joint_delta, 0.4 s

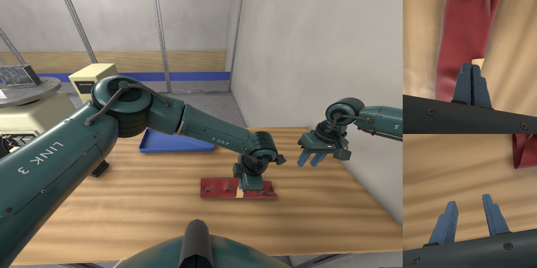R joints 103 71 -114 103 -88 79 -148, 430 -382 117, -1 0 -100, 3 100 0, 36. L joints 98 -16 -114 80 -84 66 1, 378 -149 70, 12 0 -99, -99 6 -12, 2. Torso joints 440. Base. Camera 114 -2 527, 76 -2 -65, -3 -100 0

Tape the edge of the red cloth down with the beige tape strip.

L461493477441490484459498 B500500500
